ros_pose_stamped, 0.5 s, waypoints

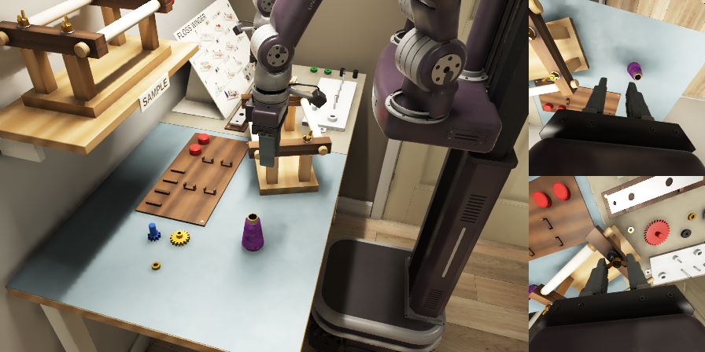R 446 -17 170, 1 0 -100, -15 -99 0, 35. L 338 349 199, 0 0 -100, 0 100 0, 36. Base. Camera 177 1026 700, 19 -76 -63, -97 -26 1
right_pose: {position: {x: 0.4465, y: -0.0173, z: 0.1700}, orientation: {x: -0.997, y: 0.076, z: -0.006, w: 0.001}}
right_gripper: {position: 0.0348}
left_pose: {position: {x: 0.3383, y: 0.3494, z: 0.1992}, orientation: {x: -0.001, y: -1.000, z: -0.001, w: 0.002}}
left_gripper: {position: 0.0357}
base: {forward: 0.0000, left: 0.0000, turn_left: 0.000}

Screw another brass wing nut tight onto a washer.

right_pose: {position: {x: 0.4507, y: -0.0096, z: 0.1655}, orientation: {x: -0.997, y: 0.076, z: -0.007, w: 0.001}}
right_gripper: {position: 0.0248}
base: {forward: 0.0000, left: -0.0001, turn_left: 0.000}
